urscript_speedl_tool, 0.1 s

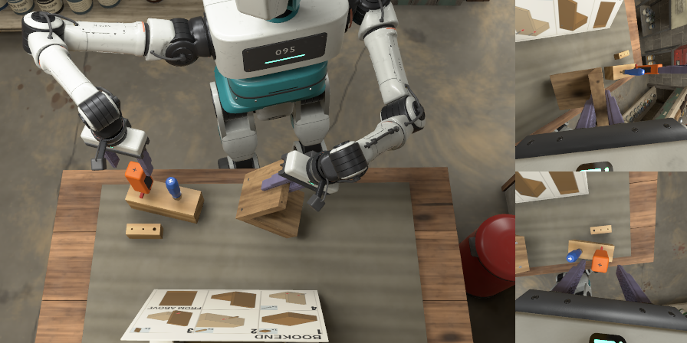R -334 1144 512, -1 100 0, -96 -1 27, 75. L -5 1158 458, -58 81 11, -79 -59 15, 20. Base. Camera 1401, -3 92 40, 100 3 0

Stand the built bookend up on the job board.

speedl(in_tool([0.000, 0.000, 0.000, 0.00, 0.00, 0.00]), a=5) # right
rq_move(106) # right
speedl(in_tool([0.006, -0.013, -0.032, 0.93, -0.03, 0.06]), a=5) # left
rq_move(255) # left
set_base([0.000, 0.000, 0.00])
